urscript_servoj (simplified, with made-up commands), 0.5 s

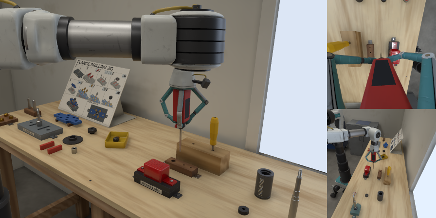R joints 92 45 -97 111 89 -85 -97, 552 -178 186, -1 0 -100, -95 30 0, 26, tips 0 -19 167, 18 9 168, -17 9 167. Torso joints 477. Base. Camera -67 -851 567, 60 74 -32, 78 -62 2
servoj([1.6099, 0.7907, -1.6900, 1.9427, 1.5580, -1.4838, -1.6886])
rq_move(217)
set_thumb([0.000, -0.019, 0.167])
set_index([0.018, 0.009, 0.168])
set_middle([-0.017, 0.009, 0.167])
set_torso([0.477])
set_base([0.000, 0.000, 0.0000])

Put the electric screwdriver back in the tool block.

servoj([1.5970, 0.4350, -1.6773, 1.4052, 1.6013, -1.4855, -1.7346])
rq_move(239)
set_thumb([0.000, -0.004, 0.158])
set_index([0.000, -0.001, 0.156])
set_middle([0.001, 0.001, 0.156])
set_torso([0.476])
set_base([0.000, 0.000, 0.0001])
